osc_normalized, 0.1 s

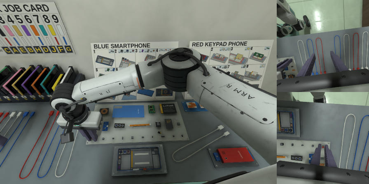R 406 109 20, 1 0 -100, 30 95 0, 14. L 397 365 165, 0 0 -100, 20 98 0, 60. Base. Camera 147 -21 526, 66 -18 -73, -26 -97 0

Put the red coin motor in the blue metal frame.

[0.000, 0.000, 0.000, 0.000, 0.000, 0.000, 0.83, 0.000, 0.000, 0.000, 0.000, 0.000, 0.000, 0.07, 0.000, 0.000, 0.000]
